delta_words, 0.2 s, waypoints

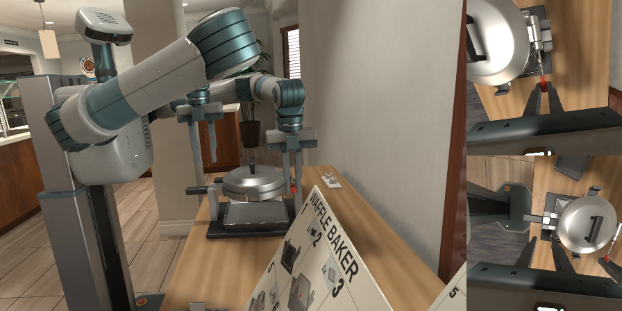R -105 223 864, 0 100 0, 100 0 -9, 40. L 139 304 766, 0 100 0, 100 0 -9, 16. Base. Camera 1217, -2 25 97, 100 9 0

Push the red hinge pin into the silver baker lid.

R right 0 tipaway 0 L right 1 away 12 tipnear 1 close 16 B500500500
